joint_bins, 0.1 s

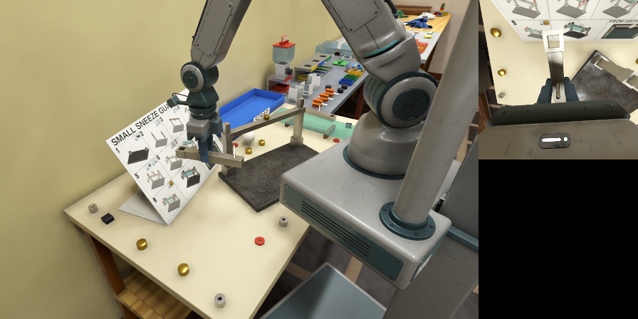R joints -48 32 -13 120 16 29 -10, 405 263 187, 0 1 -100, 55 -84 -1, 23. Torso joints 607. Base. Camera -186 611 630, 65 -51 -56, -63 -78 -2

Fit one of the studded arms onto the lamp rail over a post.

125 121 118 129 130 136 147 0 128 128 128 128
